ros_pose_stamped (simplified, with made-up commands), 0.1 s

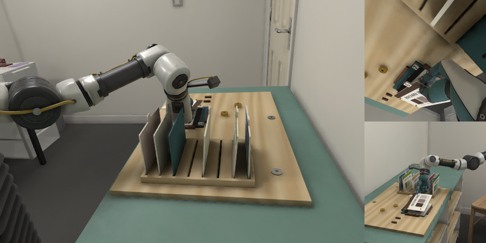R 748 1 82, 48 82 -31, -21 -23 -95, 0, tips 16 40 123, 24 52 125, 7 53 125, -10 43 56, -22 42 51. Base. Camera 478 -728 404, 29 86 -43, 93 -35 -9
pose: {position: {x: 0.7481, y: 0.0011, z: 0.0819}, orientation: {x: -0.773, y: 0.236, z: -0.133, w: 0.574}}
gripper: {position: 0.0000}
thumb: {thumb_x: 0.0156, thumb_y: 0.0403, thumb_z: 0.1234}
index: {index_x: 0.0243, index_y: 0.0519, index_z: 0.1254}
middle: {middle_x: 0.0071, middle_y: 0.0530, middle_z: 0.1250}
ring: {ring_x: -0.0100, ring_y: 0.0427, ring_z: 0.0557}
little: {little_x: -0.0220, little_y: 0.0423, little_z: 0.0508}
base: {forward: 0.0000, left: 0.0000, turn_left: 0.000}

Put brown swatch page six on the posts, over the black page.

pose: {position: {x: 0.7480, y: 0.0008, z: 0.0819}, orientation: {x: -0.773, y: 0.236, z: -0.133, w: 0.574}}
thumb: {thumb_x: 0.0156, thumb_y: 0.0383, thumb_z: 0.1235}
index: {index_x: 0.0243, index_y: 0.0539, index_z: 0.1254}
middle: {middle_x: 0.0071, middle_y: 0.0550, middle_z: 0.1250}
ring: {ring_x: -0.0105, ring_y: 0.0422, ring_z: 0.0564}
little: {little_x: -0.0213, little_y: 0.0415, little_z: 0.0515}
base: {forward: 0.0000, left: -0.0001, turn_left: 0.000}
